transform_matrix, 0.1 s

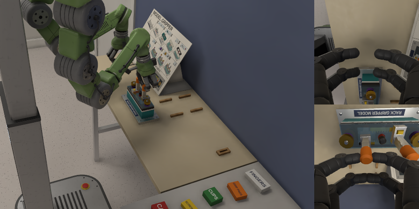R 419 -2 140, 22 0 -98, -1 100 0, 12, tips 19 -14 130, 18 14 131, -18 6 127, -18 -5 128. L 387 250 121, 0 0 -100, 100 -3 0, 22, tips 18 19 131, 18 -19 131, -18 -18 130, -18 19 130. Base. Camera -173 -1188 1050, 38 70 -60, 90 -42 8
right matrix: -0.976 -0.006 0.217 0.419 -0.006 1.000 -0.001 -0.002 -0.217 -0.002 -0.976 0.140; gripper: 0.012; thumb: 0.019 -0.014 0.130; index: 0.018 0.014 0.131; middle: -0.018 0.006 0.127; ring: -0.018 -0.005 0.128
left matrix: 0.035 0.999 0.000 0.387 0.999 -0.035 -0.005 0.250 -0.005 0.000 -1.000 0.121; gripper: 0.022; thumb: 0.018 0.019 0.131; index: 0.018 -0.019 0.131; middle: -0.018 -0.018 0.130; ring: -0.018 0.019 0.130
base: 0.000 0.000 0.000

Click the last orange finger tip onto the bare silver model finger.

right matrix: -0.976 -0.006 0.218 0.419 -0.003 1.000 0.016 -0.002 -0.219 0.015 -0.976 0.139; gripper: 0.000; thumb: 0.019 -0.012 0.129; index: 0.018 0.010 0.130; middle: -0.018 0.003 0.126; ring: -0.018 -0.003 0.127
left matrix: 0.035 0.999 0.000 0.386 0.999 -0.035 -0.005 0.249 -0.005 0.000 -1.000 0.121
